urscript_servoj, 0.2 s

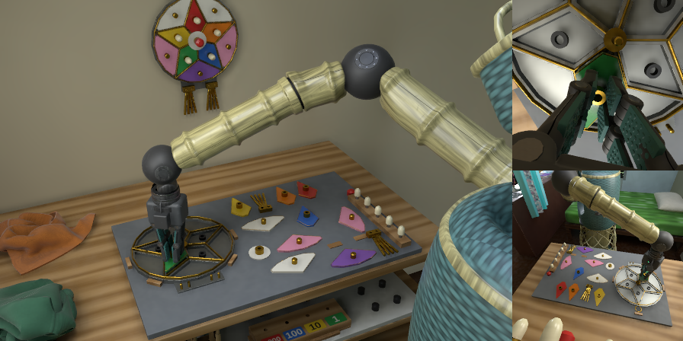R joints 116 -4 58 78 -54 -66 -66, 740 252 839, -1 1 -100, -73 -68 0, 13. Torso joints 487. Camera -221 667 1626, 72 -49 -49, -58 -81 -3
servoj([2.0235, -0.0730, 1.0208, 1.3678, -0.9490, -1.1580, -1.1433])
rq_move(226)
set_torso([0.487])

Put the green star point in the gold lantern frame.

servoj([2.0199, -0.0739, 1.0163, 1.3701, -0.9512, -1.1516, -1.1421])
rq_move(255)
